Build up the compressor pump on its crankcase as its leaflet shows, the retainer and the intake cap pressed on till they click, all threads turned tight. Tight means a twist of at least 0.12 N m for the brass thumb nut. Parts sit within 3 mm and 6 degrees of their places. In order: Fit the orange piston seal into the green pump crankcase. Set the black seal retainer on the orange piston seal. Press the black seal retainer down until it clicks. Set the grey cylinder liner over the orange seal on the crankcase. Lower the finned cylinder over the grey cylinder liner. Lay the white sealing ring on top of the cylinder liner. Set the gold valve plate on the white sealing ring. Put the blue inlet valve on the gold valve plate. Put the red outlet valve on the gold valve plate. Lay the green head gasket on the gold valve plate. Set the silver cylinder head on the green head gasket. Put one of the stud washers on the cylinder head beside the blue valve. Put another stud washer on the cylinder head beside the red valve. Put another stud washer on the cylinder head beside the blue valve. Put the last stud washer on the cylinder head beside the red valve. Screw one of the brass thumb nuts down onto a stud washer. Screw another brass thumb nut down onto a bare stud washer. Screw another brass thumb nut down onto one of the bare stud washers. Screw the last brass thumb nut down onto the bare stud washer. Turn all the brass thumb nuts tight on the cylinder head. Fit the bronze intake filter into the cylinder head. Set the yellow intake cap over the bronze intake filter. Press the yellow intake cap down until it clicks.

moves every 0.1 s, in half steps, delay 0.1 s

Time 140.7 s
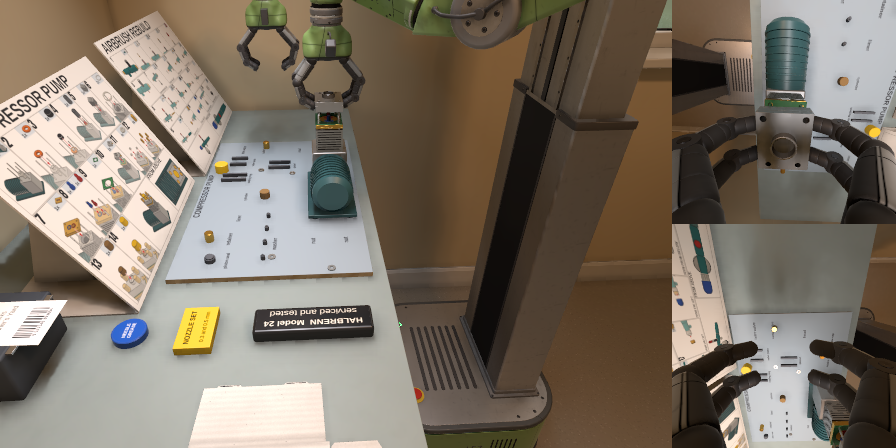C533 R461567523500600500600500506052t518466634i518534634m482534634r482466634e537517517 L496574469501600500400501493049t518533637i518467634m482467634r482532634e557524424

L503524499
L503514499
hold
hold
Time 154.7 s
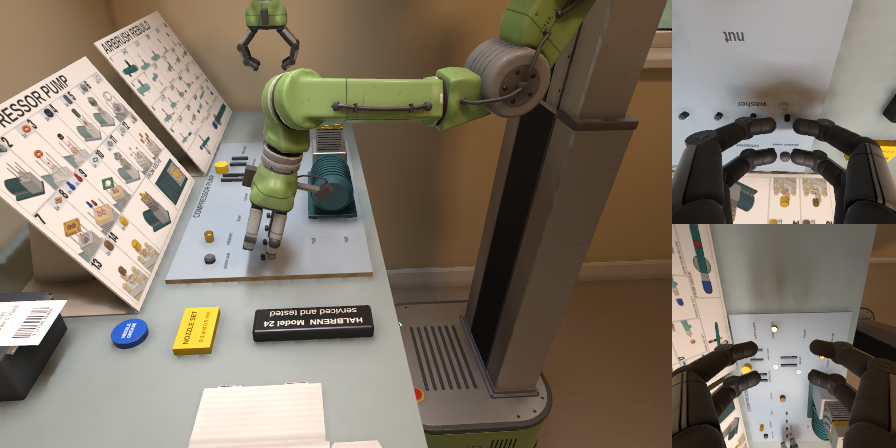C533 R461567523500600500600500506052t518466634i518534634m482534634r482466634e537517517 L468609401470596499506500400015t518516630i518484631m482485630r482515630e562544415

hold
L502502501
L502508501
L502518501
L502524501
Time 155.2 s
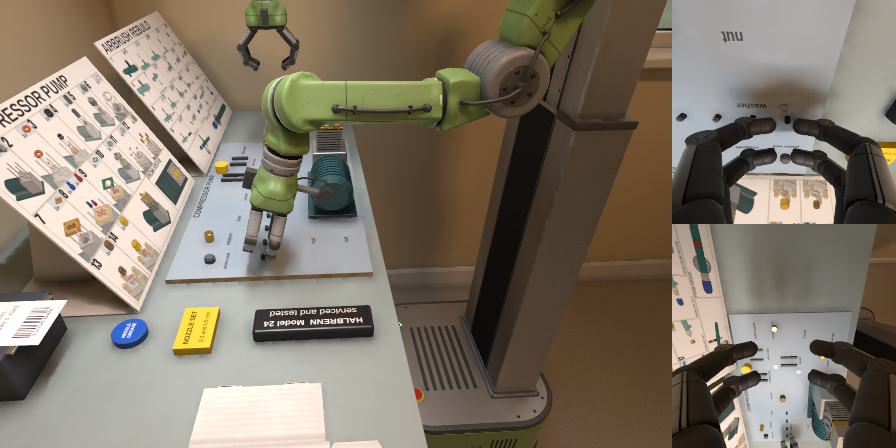C533 R461567523500600500600500506052t518466634i518534634m482534634r482466634e537517517 L468611401470596499506500400015t518516630i518484631m482485630r482515630e562545415

L502526501
L502520501
L502514501
L502510501
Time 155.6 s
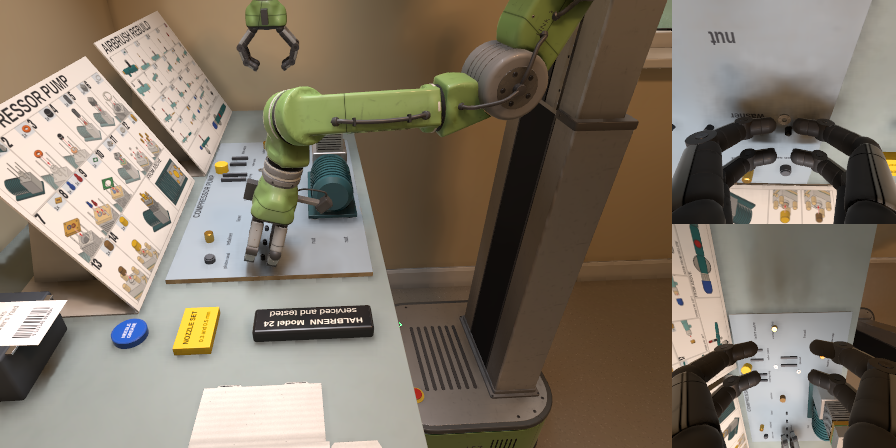C533 R461567523500600500600500506052t518466634i518534634m482534634r482466634e537517517 L468616402471596499506500400015t518516630i518484631m482485630r482515630e562545415

hold
L503502499
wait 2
Lt500495500i500505500m500505500r500496500
hold
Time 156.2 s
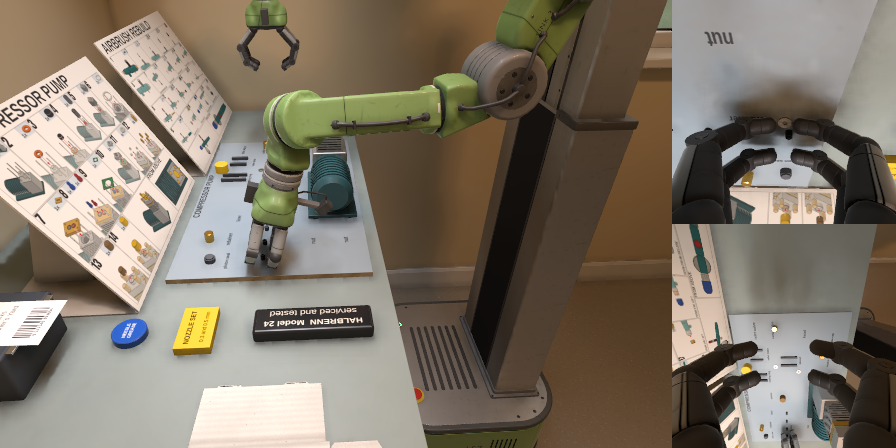C533 R461567523500600500600500506052t518466634i518534634m482534634r482466634e537517517 L467616402470596499506500400014t518515630i518485630m482486630r482515630e561545415

Lr500496500
Lt500500501m500505500r500495500
Lt500502500i500499500m500505500
Lm500505500r500495500
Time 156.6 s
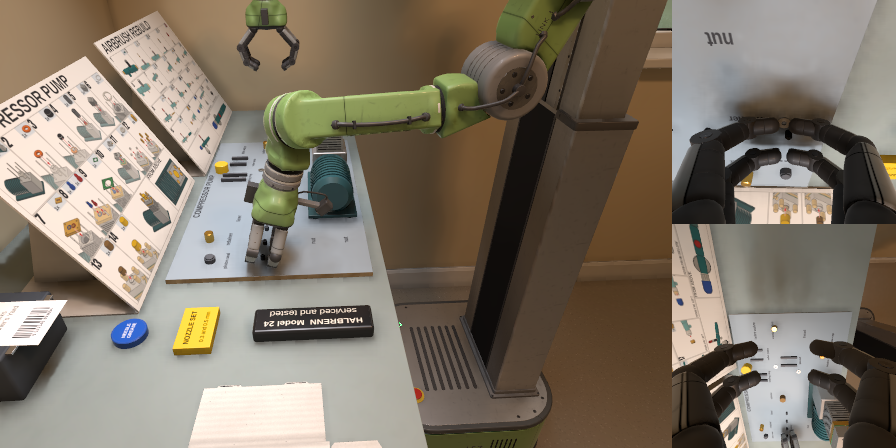C533 R461567523500600500600500506052t518466634i518534634m482534634r482466634e537517517 L468616402471596499506500400008t518512630i518488630m482492630r482509630e561545415

Lm500504500r500495500
Lt500499500i500501500m500501499r500499499
Lt500497499i500505498m500504497r500497497
Lt500496499i500506498m500505497r500496497
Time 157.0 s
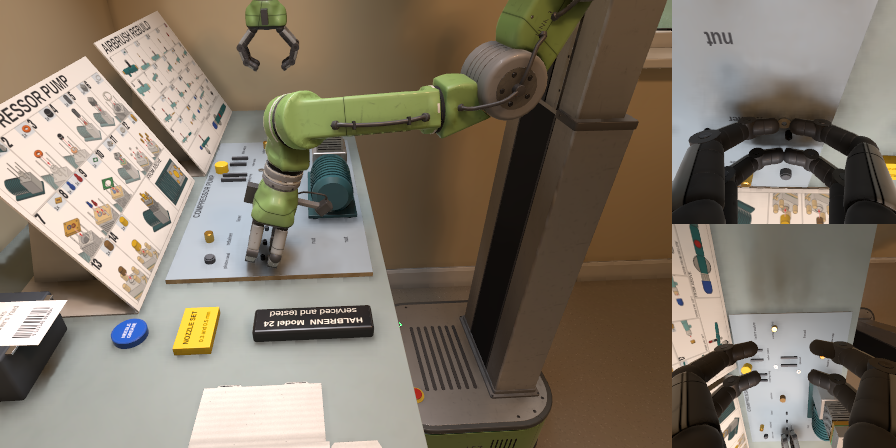C533 R461567523500600500600500506052t518466634i518534634m482534634r482466634e537517517 L468616401471596499506500400008t518512630i518488630m482494630r482507630e562545415

hold
Lm500504498
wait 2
L502486501
L503470503500502500500
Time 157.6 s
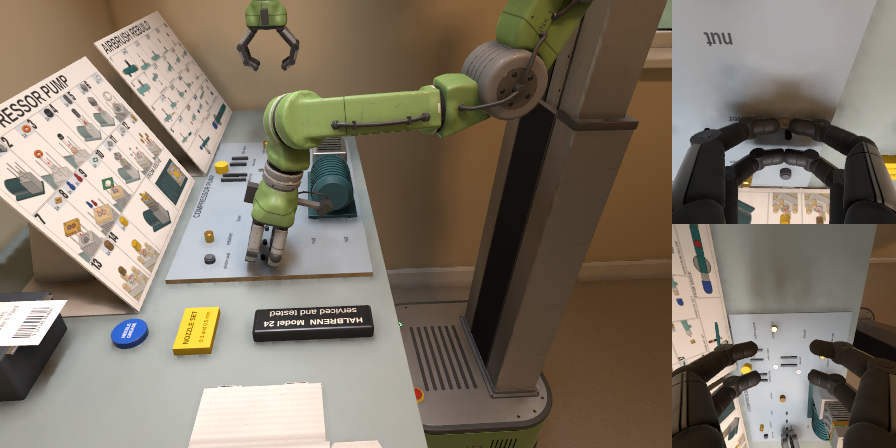C533 R461567523500600500600500506052t518466634i518534634m482534634r482466634e537517517 L468616402471596499506500400008t518512630i518488630m482495630r482507630e562545415

L506442518500506500500i500505498m500503498r500497498
L511422535499510497500t500498499i500503498m500502499r500498499
L515408554499516497500
L518404566501520498500
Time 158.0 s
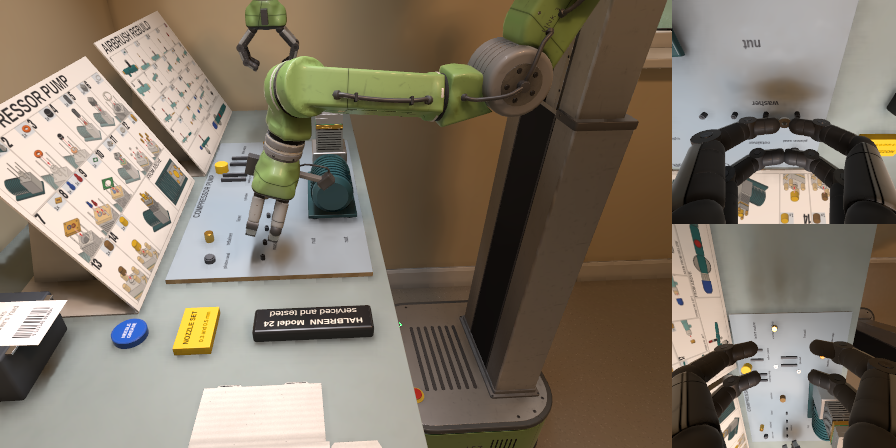C533 R461567523500600500600500506052t518466634i518534634m482534634r482466634e537517517 L469601408471596500499499400008t518512630i518488630m482494630r482507630e564543415

L520402573501522498500
L519404575501524498500t500497498i500505498m500504498r500496498
L520404578501524498500t500496498
L522406578501524498500i500506498m500505498r500495498
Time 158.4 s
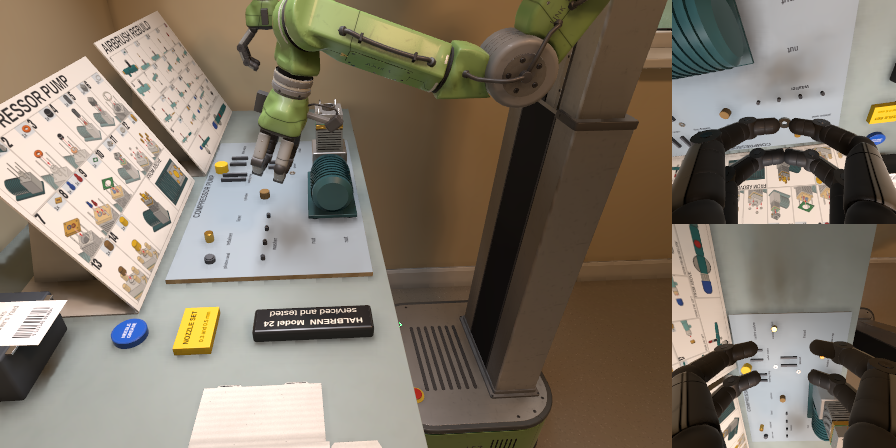C533 R461567523500600500600500506052t518466634i518534634m482534634r482466634e537517517 L473581424472596504483499402008t518512630i518488630m482495630r482507630e565540416

L523416585503524499500
L526430595503526499500
Re500502500 L528452605502526501500i500506497e490478509
L531470614502524501500
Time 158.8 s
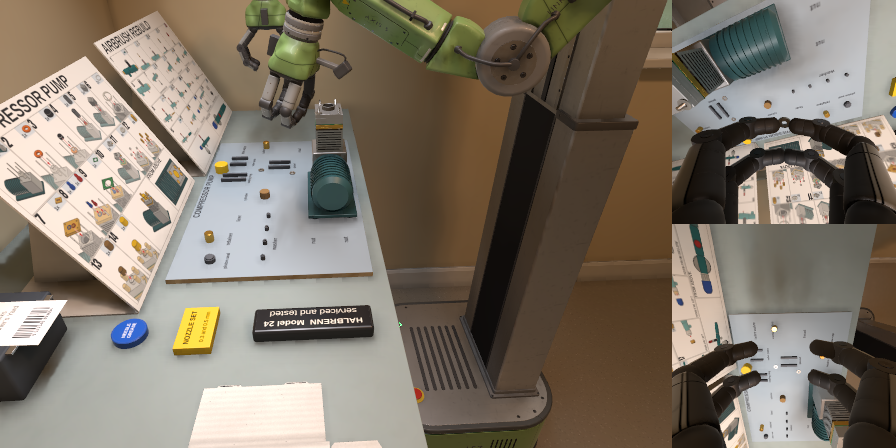C533 R461567523500600500600500506052t518466634i518534634m482534634r482466634e537517517 L478567443473596509465500406008t518512631i518488631m482495630r482507630e563536417

L533484618502524501500
L533494618502524501500
L530498610502522501500
L527500598502518501500
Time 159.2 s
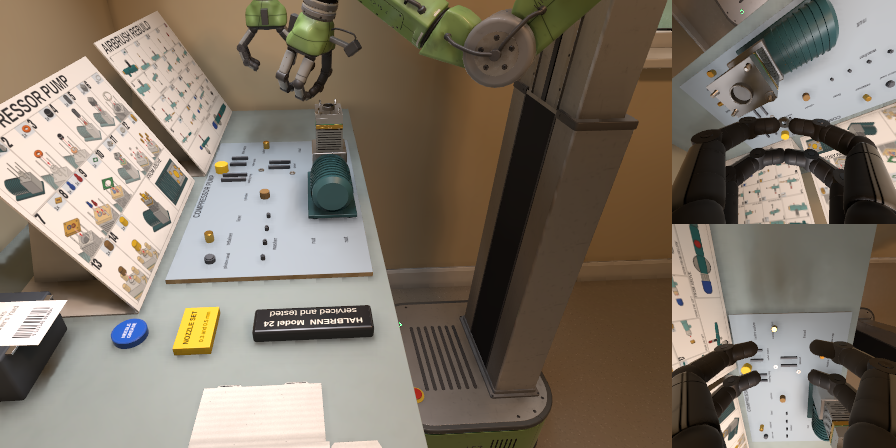C533 R461567523500600500600500506052t518466634i518534634m482534634r482466634e537517517 L484565467475596513451499413008t518512631i518488631m482495630r482507630e560535421

L520500573503514499500
L514500545503510499500
L509498521m500504498r500496498
L504498506502502501500t500498499i500504498m500502499r500498499
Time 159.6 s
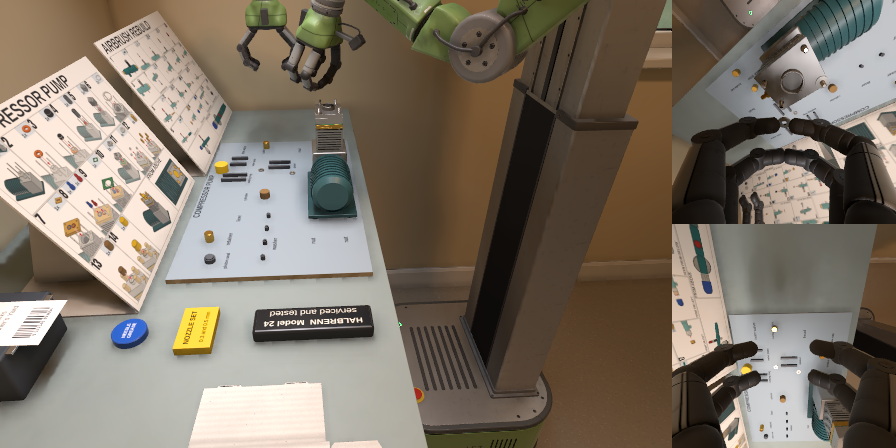C533 R461567523500600500600500506052t518466634i518534634m482534634r482466634e537517517 L487565478476596516445500417008t518512631i518488631m482495630r482507630e558535424

L503500499
hold
hold
hold
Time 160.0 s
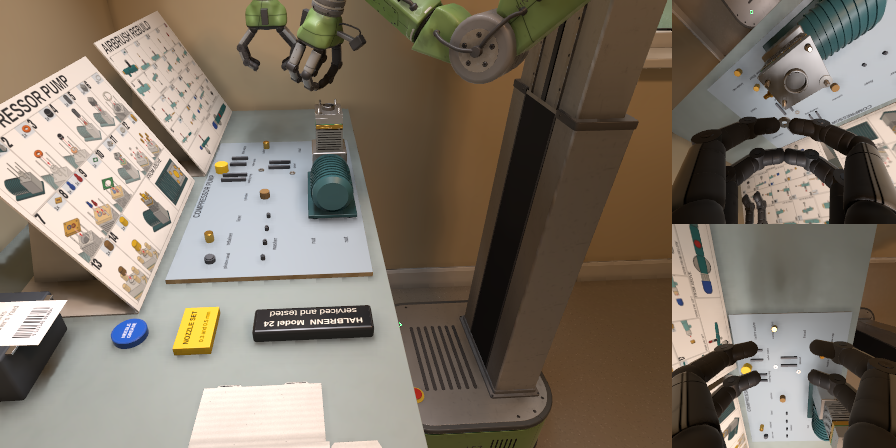C533 R461567523500600500600500506052t518466634i518534634m482534634r482466634e537517517 L487565478476596516444500417008t518512631i518488631m482494631r482507630e558535424

hold
Re497508501 L506510496501500503500e506518496
L511522494503500503500
L509528495
L503524497
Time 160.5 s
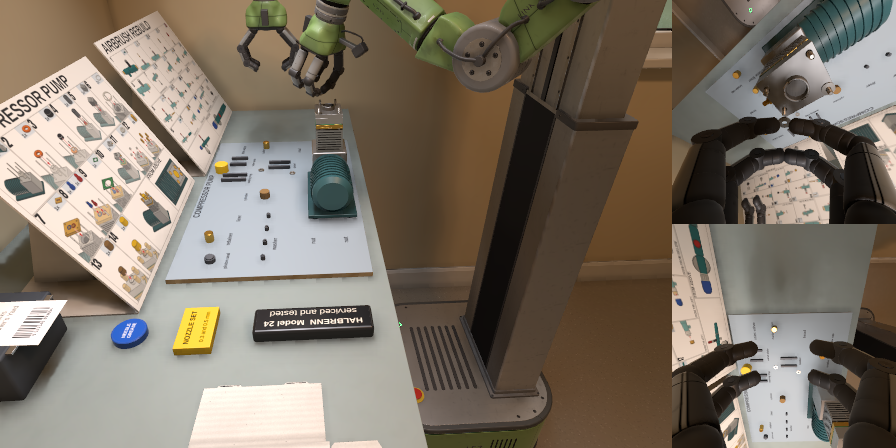C533 R461567523500600500600500506052t518466634i518534634m482534634r482466634e536518517 L488569478474595518445500417008t518512631i518488631m482494631r482507630e560539423

L503524499
L503520499
L503512499
hold
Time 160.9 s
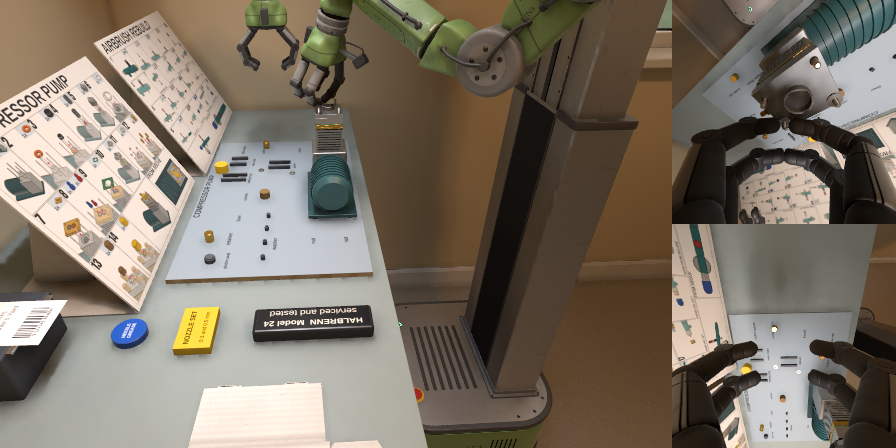C533 R461567523500600500600500506052t518466634i518534634m482534634r482466634e536518517 L488573478474595518444500417008t518512631i518488631m482494631r482507630e561540422

hold
L503500499i500503498
Lt500499500i500501500m500501500r500499500
Lt500501500i500499500m500499500r500501500
Lt500502500
Lt500503500i500497500m500498500r500502500
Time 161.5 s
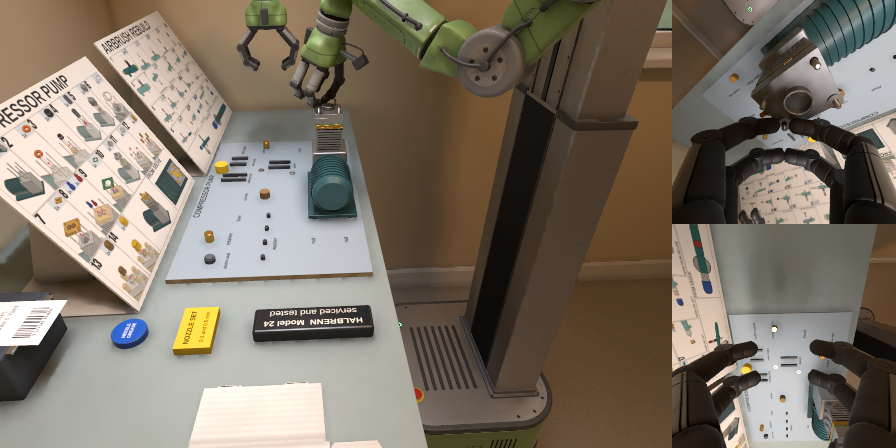C533 R461567523500600500600500506052t518466634i518534634m482534634r482466634e536518517 L488573478474595518444500417009t518512630i518488631m482493631r482508631e561540422

Lt500503500i500496500m500497499r500503499
L501498498t500505501i500494501m500496500r500504500
Lt500505501i500494501m500496500
Lt500505500
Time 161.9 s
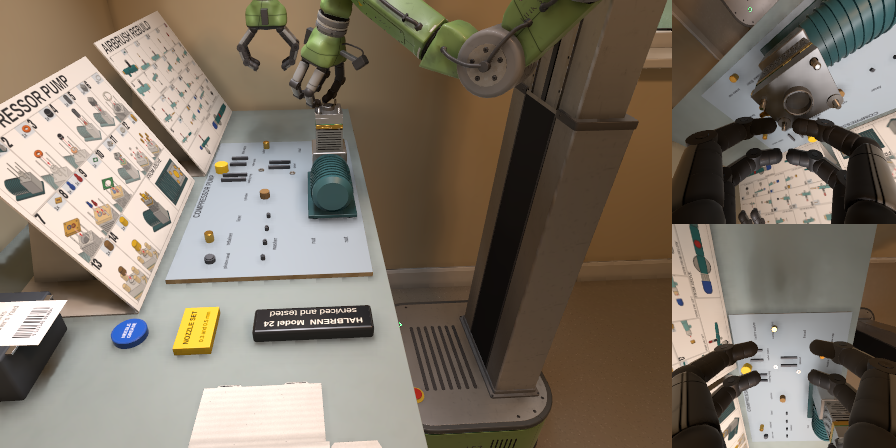C533 R461567523500600500600500506052t518466634i518534634m482534634r482466634e536518517 L488573478474595518444500417018t518517631i518483631m482490631r482512630e561540422

Rt500505496i500496496m500496496r500505496 L503494499i500498500
Rt500511496i500490496m500490496r500510496 L503482499i500501500r500501500
R504502495500496500500t500511497i500489497m500489497r500511497 L499470487t500498500i500503500m500497500r500503500
R508510486499490497500i500490499m500490499r500510499 L490462461497500497500t500496500m500496500
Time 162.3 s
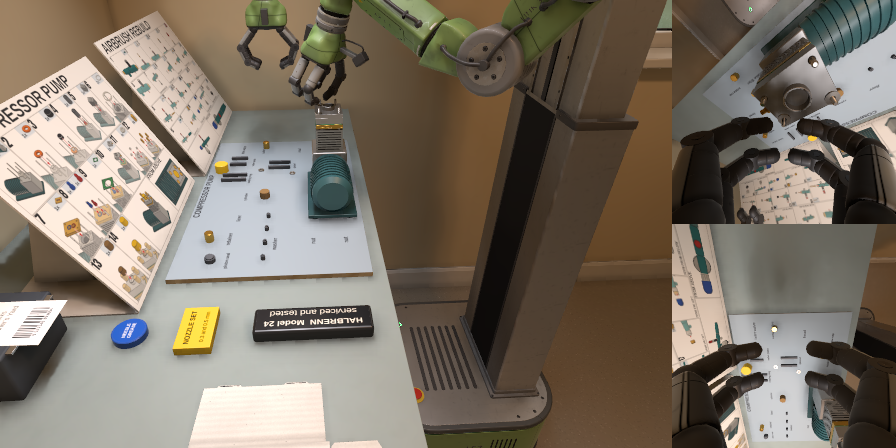C533 R461567523500600500600500507035t518475631i518526631m482526631r482473631e537518517 L488570477474595518444500417022t518520630i518482631m482488631r482513630e561539422

R515522469498476495500t500505500i500489500m500489500r500511500 L483468432496500494500
R521540448495458491500t500505500i500495500m500495500r500505500 L476484408493500491500i500501499
R529554430494444489500t500502500i500495500m500495500r500505500 L471496393491500490500
R534564419490436487500t500501500i500497500r500503500 L471500388491500490500
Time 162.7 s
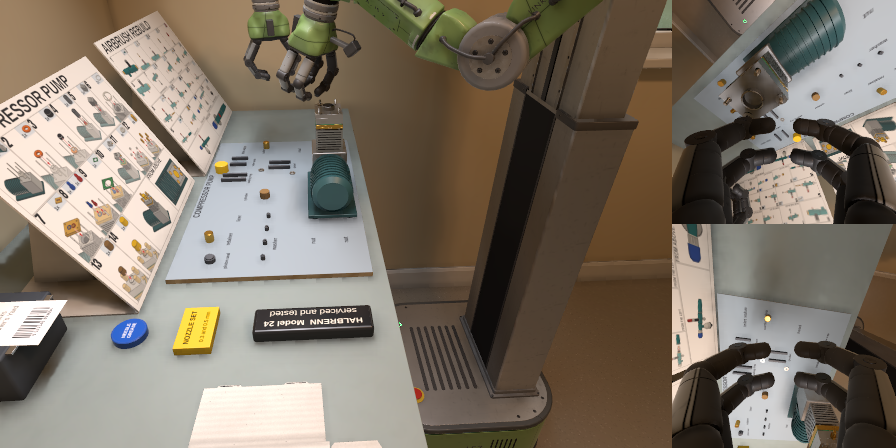C533 R465575513506600498594495534021t518481631i518518631m482518631r482482631e538520514 L483566459480597514444500417016t518516630i518484631m482485631r482515631e560536420

R536570413488432486500t500502500 L471502388491500490500
R536570413486430488500t500504500 L471502388492500488500
R538570414481430488500t500501499i500497499m500497499r500503499 L470502390492500488500
R536570413479430487500t500501500i500500499m500499500r500501500 L470500390491500490500
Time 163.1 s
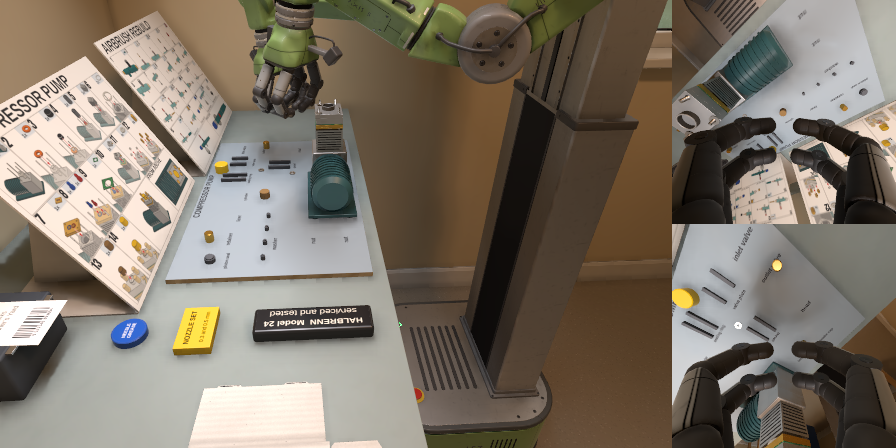C533 R472590495518598495565492575016t518484630i518515631m482516630r482485630e537523510 L477566436488599510444502417016t518516630i518484630m482485631r482515631e555532418

R534572419480436490500t500501500i500501500r500499500 L470500390489500491500
R528572432482448492500i500501500r500499500 L470500390489498489500
R522564453484464496500 L471500393491498490500
R511548479492482499500m500501500 L473500402490500492500
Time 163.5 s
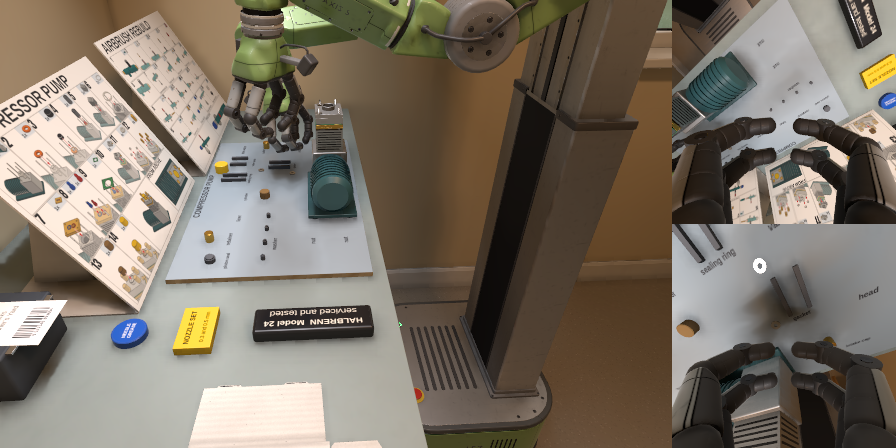C533 R479605481528596492531499595015t518484631i518515630m482515630r482485630e534527506 L471567413496600504445501417016t518516630i518484630m482485631r482515631e547527415

R504530495 L480500422492500492500
L487500447493500495500
L494498472
R502498501 L500498489
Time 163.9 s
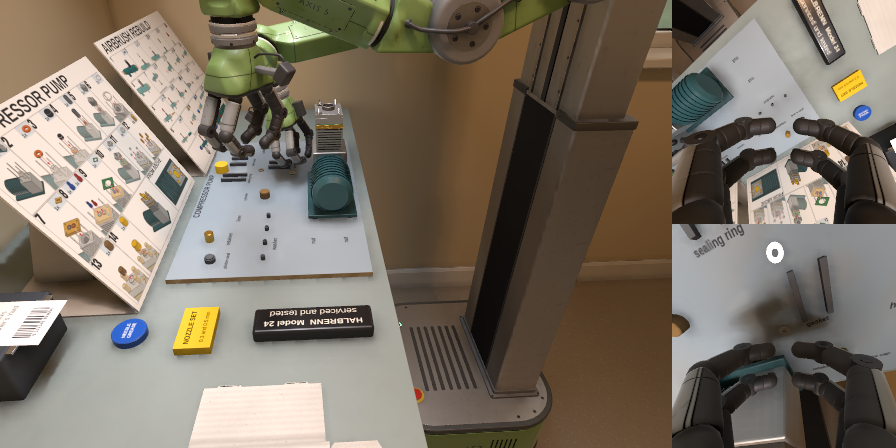C533 R479609480528596492529500596015t518484631i518515630m482516630r482485630e533528506 L467567400500600500445500417016t518516630i518484630m482485631r482515631e541525411

hold
hold
hold
hold
hold
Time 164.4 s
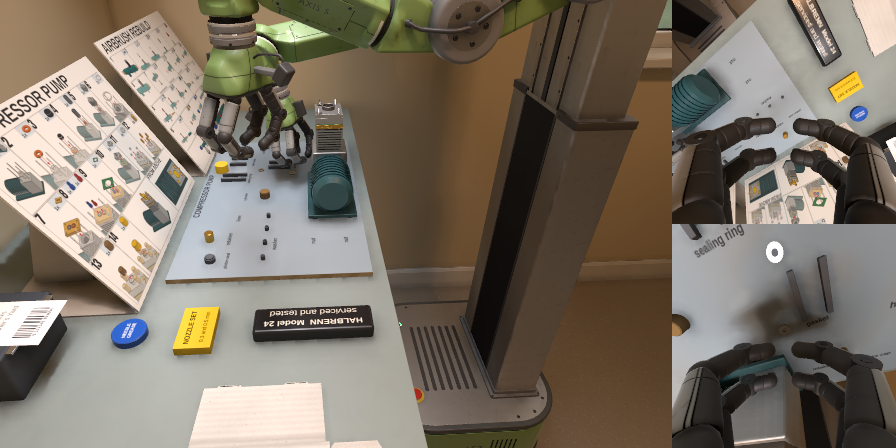C533 R479609480528596492529500596015t518484631i518515630m482516630r482485630e533528506 L467567400500600500445500417016t518516630i518484630m482485631r482515631e541525411

hold
R501498503 L501498503
hold
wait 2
R502504501
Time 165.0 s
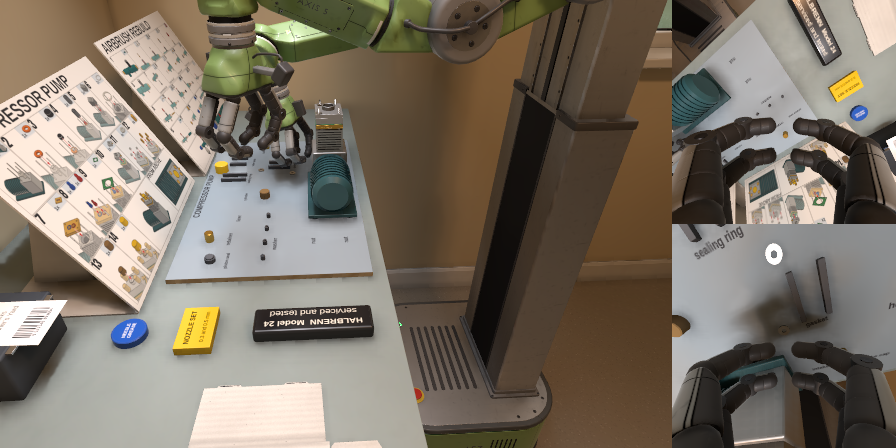C533 R479609480528596492529500596015t518484631i518515630m482516630r482485630e533528506 L467567400500600500445500417016t518516630i518484630m482485631r482515631e541525411

R501510503
R501518503
R501524503
R501526503
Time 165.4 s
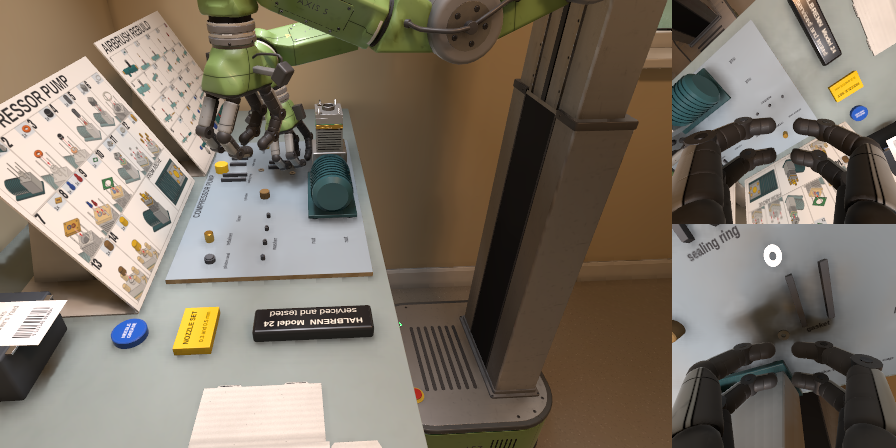C533 R479613480528596492529500596015t518484631i518515630m482516630r482485630e532529506 L467567400500600500445500417016t518516630i518484630m482485631r482515631e541525411

R502522501
R502516501
R502510501
hold
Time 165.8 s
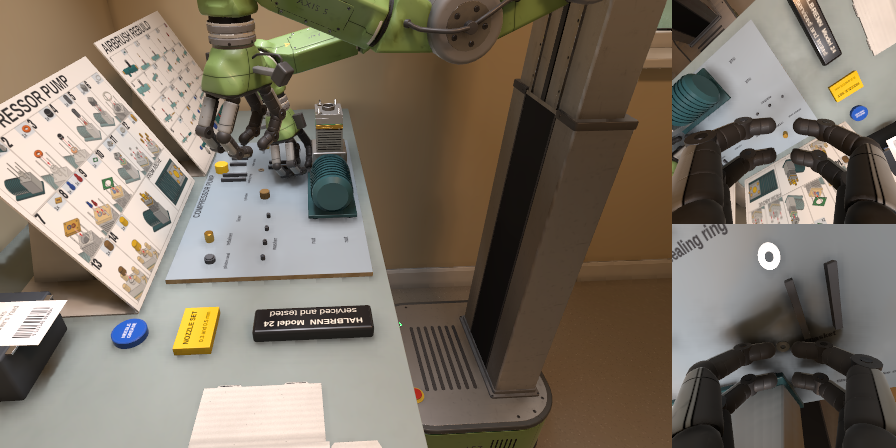C533 R479616480528596492529500596014t518485630i518515630m482516630r482485630e531530505 L467567400500600500445500417016t518516630i518484630m482485631r482515631e541525411

Ri500500501
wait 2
Rt500504501i500496501m500495500r500505500
hold
Ri500495500m500495500
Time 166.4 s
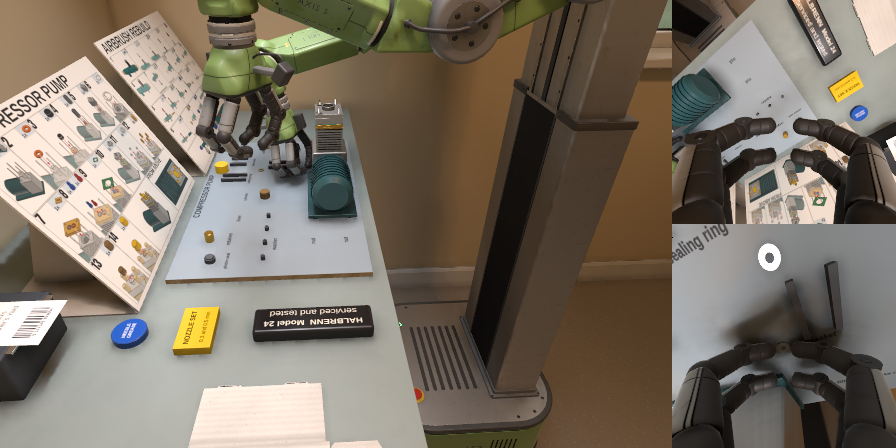C533 R478616480528596492529500596011t518487630i518514630m482514630r482487630e531530505 L467567400500600500445500417016t518516630i518484630m482485631r482515631e541525411

Rt500503500i500495500m500495500r500505500
Rt500498500i500500501m500495500r500505500
Rm500495500r500505500
R504504502t500499500i500499500m500498500r500502500
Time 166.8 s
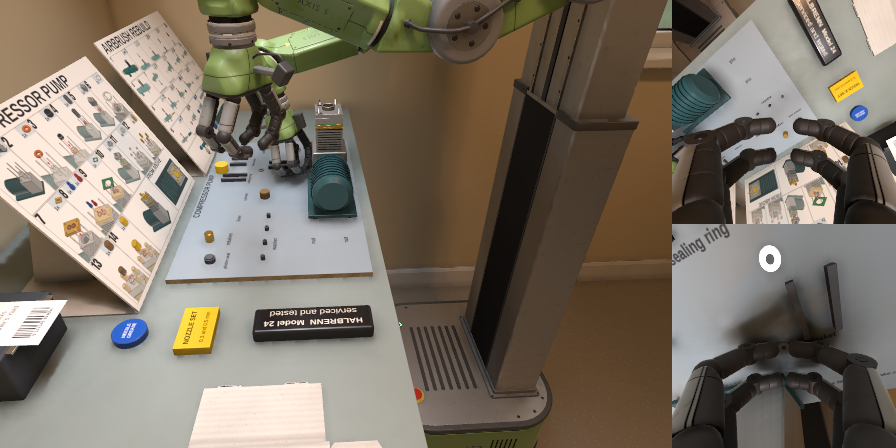C533 R478616480527596492529500596008t518488630i518512631m482508631r482492630e532530505 L467567400500600500445500417016t518516630i518484630m482485631r482515631e541525411

Rt500503499i500496498m500498498r500502498
Rt500504499i500494498m500496497r500504497
hold
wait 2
R504488502
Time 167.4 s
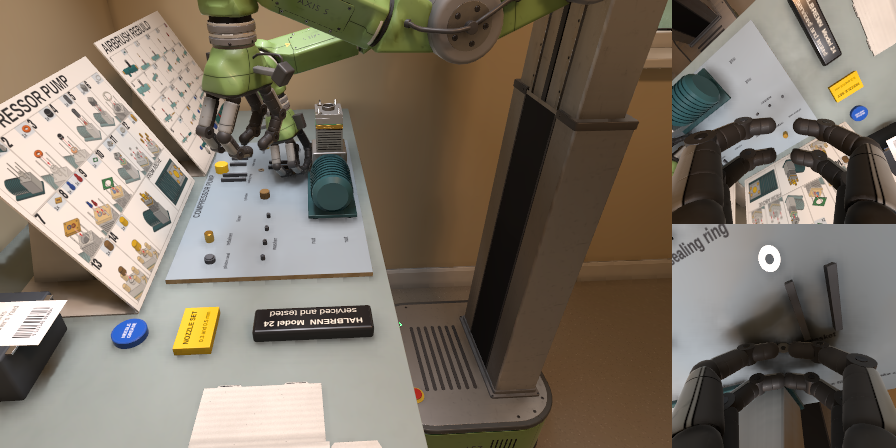C533 R478616480527596492529500596008t518488630i518512630m482506630r482494630e532531505 L467567400500600500445500417016t518516630i518484630m482485631r482515631e541525411

R504470502
R500438500i500495497
R503412499t500503498i500496498m500499499r500501499 L504498502
R502390501
